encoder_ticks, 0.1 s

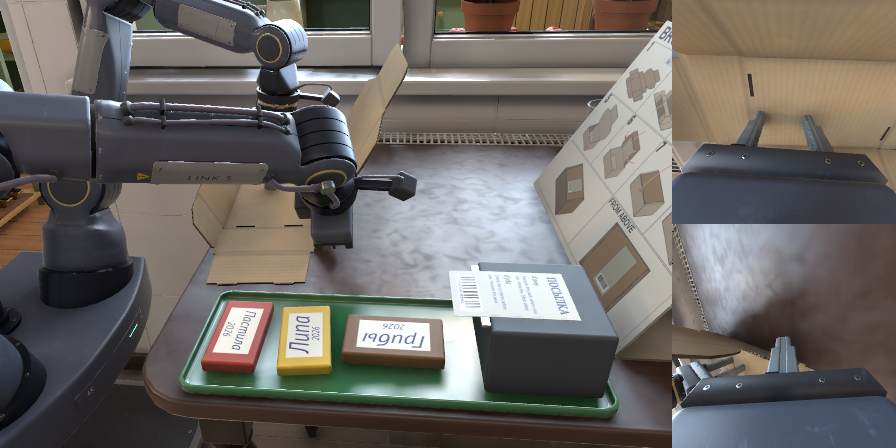R joints -10 40 14 72 10 62 12, 540 38 29, 0 63 -77, 8 -77 -63, 0. L joints 11 13 20 97 -23 83 18, 398 243 16, -13 -1 -99, 5 -100 0, 56. Torso joints 209. Base. Camera 631 -631 410, -13 87 -48, 99 13 -3
1934,2501,2210,2871,2162,2754,2181,0,2168,2195,2270,3148,1791,2987,2255,56,209,0,0,2048

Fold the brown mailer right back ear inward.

1868,2427,2173,2943,2098,2731,2250,0,2171,2202,2268,3156,1789,2982,2252,56,208,0,0,2048
